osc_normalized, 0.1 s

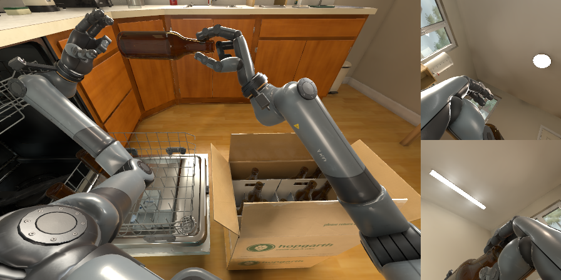R 501 221 906, -17 98 9, 53 2 85, 20, tips 16 26 123, 25 64 125, 6 62 125, -14 43 56. L 432 466 922, 2 -96 26, -78 -18 -60, 84, tips 17 4 124, 28 -97 125, 6 -97 125, -13 -40 67. Base. Head 24 42. Camera 127 34 994, 68 30 -67, 41 -91 0

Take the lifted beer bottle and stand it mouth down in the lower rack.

[0.000, 0.000, 0.000, 0.000, 0.000, 0.000, 0.88, 0.000, 0.000, 0.000, 0.000, 0.000, 0.000, 0.000, 0.000, 0.000, 0.000, 0.000, 0.000, 0.000, 0.000, 0.000, 0.000, 0.000, 0.000, -0.75, 0.000, 0.000, 0.000, 0.000, 0.000, 0.000, 0.000, 0.000, 0.000, 0.000, 0.000, 0.000, 0.000, 0.000, 0.000, 0.000, 0.000]
